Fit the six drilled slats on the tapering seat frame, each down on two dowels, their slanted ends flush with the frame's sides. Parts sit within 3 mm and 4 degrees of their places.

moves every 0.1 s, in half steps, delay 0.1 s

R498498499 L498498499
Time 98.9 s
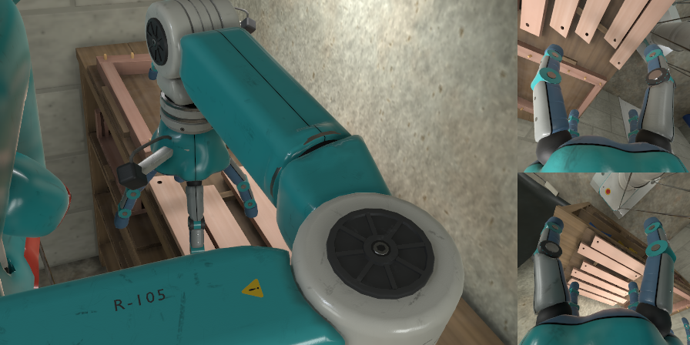C537 R491609370501600500479500598126t500427623i572500623m500572623r428500623e521565306 L486614463500600501522501402126t500573623i573500623m500427623r427500623e424570500

B500500498
B499500492
B497500482
B496500472
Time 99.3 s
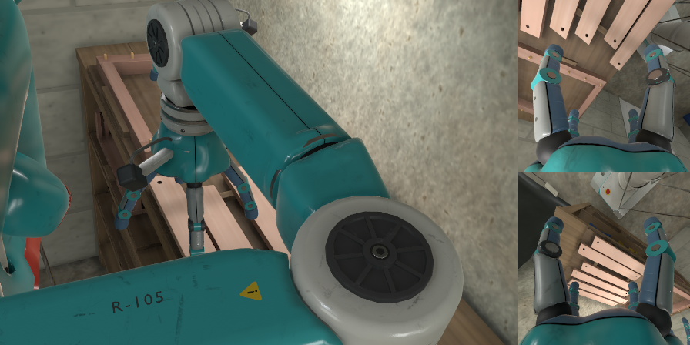C537 R491609369500600500481500598126t500427623i572500623m500572623r428500623e519565304 L488614462499600501520501402126t500573623i573500623m500427623r427500623e427570500

B495499464
L501496498 B494498457
L503498499 B493497448
B492496441
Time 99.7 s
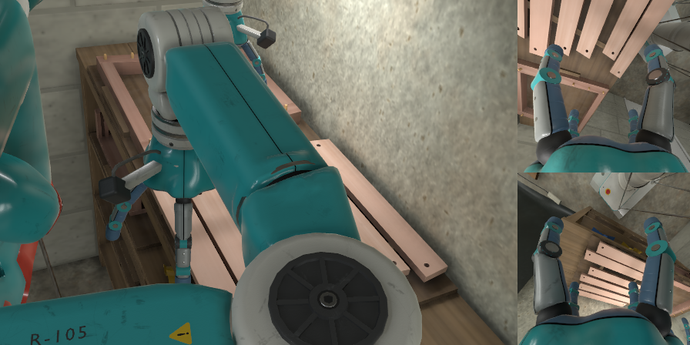C537 R490609361501600500493500600126t500427623i572500623m500572623r428500623e511565293 L498614454500600501508501400126t500573623i573500623m500427623r427500623e442570499

R498496499 B491495434
R498496499 L500496500 B490493426
L501496498 B489491418
B489490410
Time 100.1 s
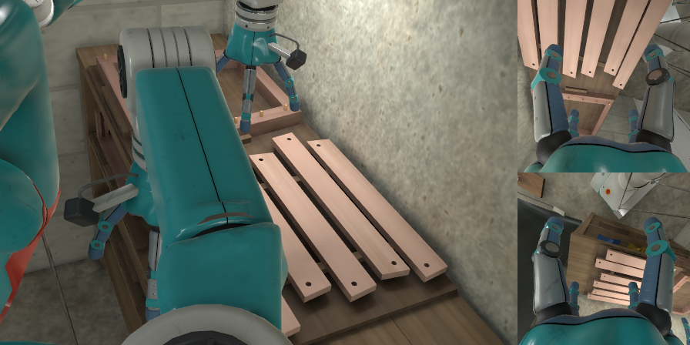C537 R486609350500600500510500600126t500427623i572500623m500572623r428500623e495565280 L510614440500600501491501400126t500573623i573500623m500427623r427500623e462571494

B490488402
R501498498 L501498498 B490486399
B490485397
B490483396
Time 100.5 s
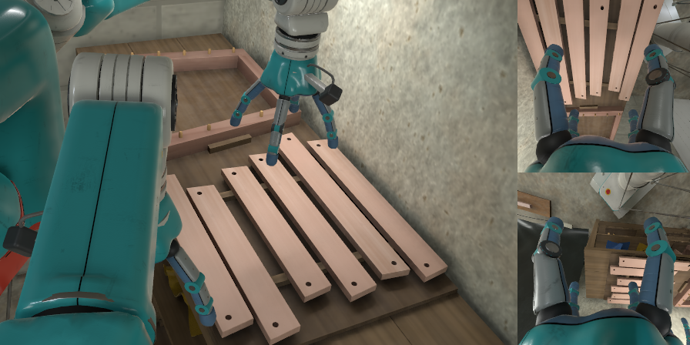C537 R479609336501600500532500595126t500427623i572500623m500572623r428500623e472565266 L523614419500600501469501405126t500573623i573500623m500427623r427500623e490571482

B490481397
B490478400
L498496499 B491476404
B491474409
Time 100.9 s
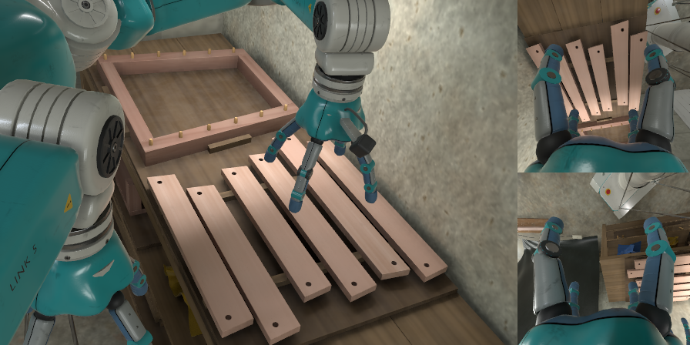C537 R470609324500600500554500584126t500427623i572500623m500572623r428500623e446565257 L532614393500600501447501415126t500573623i573500623m500427623r427500623e515571463

B491472415
B491470421
B491467428
B491466435
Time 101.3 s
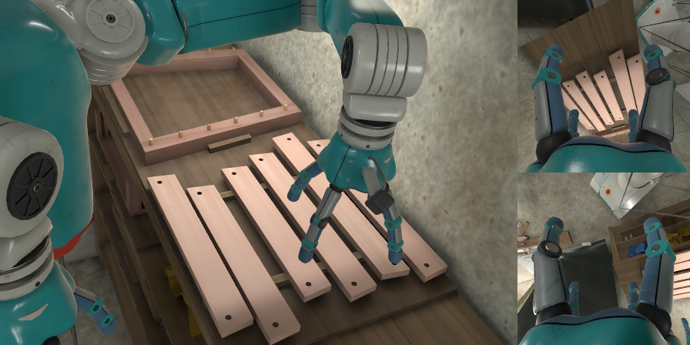C537 R462609315500600500569500573126t500427623i572500623m500572623r428500623e426565254 L536614372500600501432501427126t500573623i573500623m500427623r427500623e532571443

L499498502 B492464442
B493462452
B495461464
B496459479
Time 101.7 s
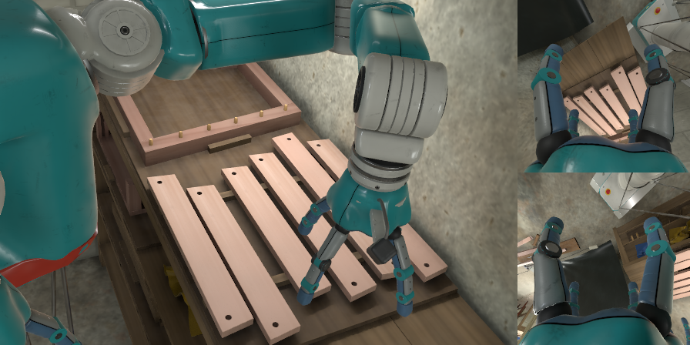C537 R455609310500600500578500563126t500427623i572500623m500572623r428500623e411565254 L536614356500600501423501436126t500573623i573500623m500427623r427500623e542571427

L499498502 B496458495
L498496506 B490457507
B478457512
B463461499
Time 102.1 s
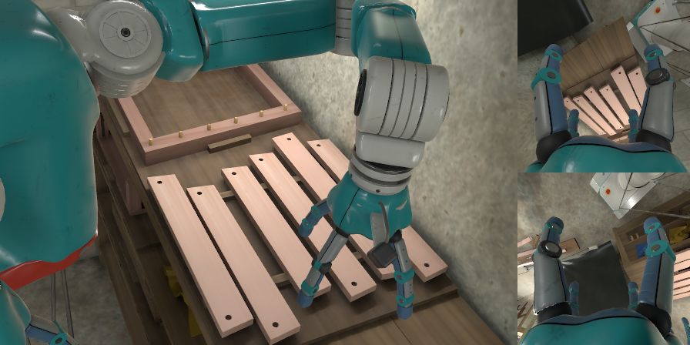C537 R455609314500600500575500566126t500427623i572500623m500572623r428500623e414565257 L534614365500600501426501433126t500573623i573500623m500427623r427500623e536570436

B452463500
B444464506
B438466509
R498496506 L498496506 B434468510
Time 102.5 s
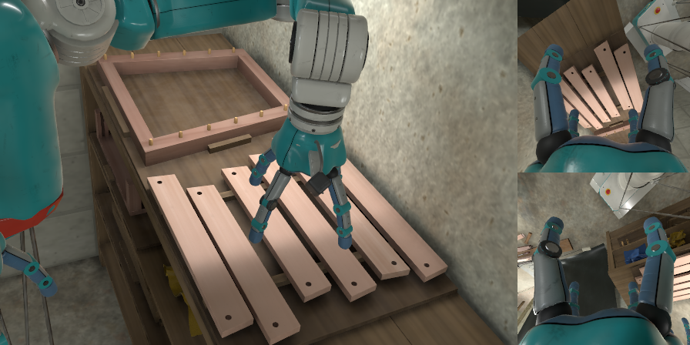C537 R443609334500600500569500572126t500427623i572500623m500572623r428500623e406565273 L517614390500600501432501427126t500573623i573500623m500427623r427500623e513570462

B435471510
B440473509
B448474505
B458476501
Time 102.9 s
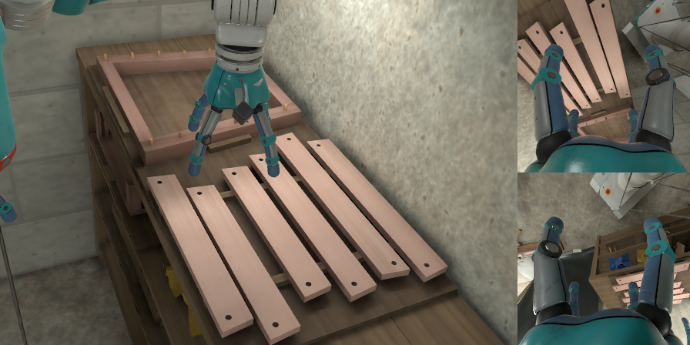C537 R428609355500600499563500578126t500427623i572500623m500572623r428500623e397565291 L497614418500600501438501422126t500573623i573500623m500427623r427500623e488570488

B471476494
R502498497 L502498497 B485477487
B499477490
B512477512
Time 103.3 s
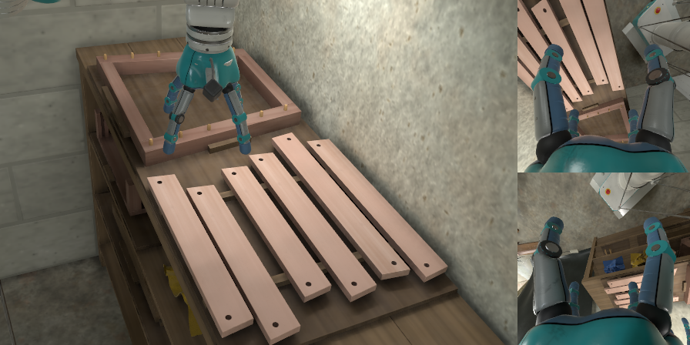C537 R422609357501600499565500576126t500427623i572500623m500572623r428500623e390565293 L493613418500600500436500423126t500573623i573500623m500427623r427500623e485570488

L502498497 B524479550
R502496508 L501500510 B532482576
L500498507 B538485589
R501498498 L500496500 B543488596
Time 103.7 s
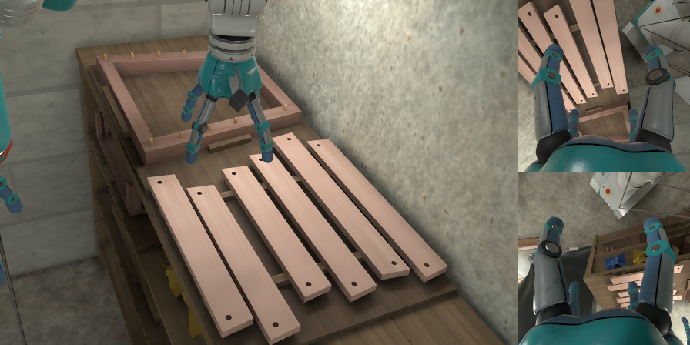C537 R437609354501600500556500583126t500427623i572500623m500572623r428500623e412565287 L501614422500600501445501417126t500573623i573500623m500427623r427500623e485570492

B545491600
B544493598
B539496587
R497496501 B531498572
